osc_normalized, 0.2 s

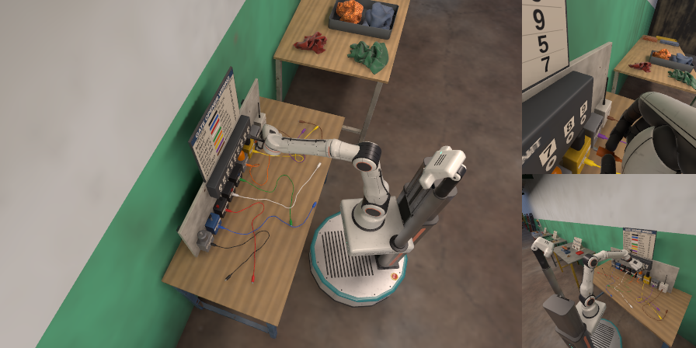R 606 -377 248, 41 -15 -90, -34 -94 0, 0, tips 24 52 154, 26 79 157, 9 64 88, -14 61 80, -31 60 72. Base. Camera 560 721 1819, 2 -50 -87, -100 5 -5

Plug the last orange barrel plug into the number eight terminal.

[0.041, -0.015, -0.005, -0.009, 0.000, 0.006, 1.00, 0.000, 0.000, 0.000, 0.000, 0.000, 0.000, 0.000, 0.000, 0.000, 0.000, 0.000, 0.000, 0.000, 0.000, 0.000, 0.000, 0.000, 0.000]
